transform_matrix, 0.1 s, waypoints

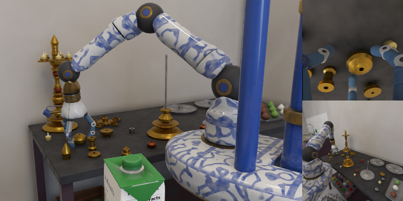R 570 173 32, 6 -12 -99, 50 -85 13, 75, tips 0 -46 147, 40 23 146, -39 23 146. Base. Camera -339 850 443, 62 -75 -24, -77 -64 0
matrix: 0.862 0.503 0.061 0.570 0.507 -0.854 -0.117 0.173 -0.007 0.132 -0.991 0.032; gripper: 0.075; thumb: 0.000 -0.046 0.147; index: 0.040 0.023 0.146; middle: -0.039 0.023 0.146
base: 0.000 0.000 0.000

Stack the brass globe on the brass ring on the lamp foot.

matrix: 0.866 0.495 0.065 0.570 0.499 -0.859 -0.116 0.172 -0.002 0.133 -0.991 0.022; gripper: 0.054; thumb: 0.000 -0.034 0.147; index: 0.029 0.017 0.146; middle: -0.029 0.017 0.146
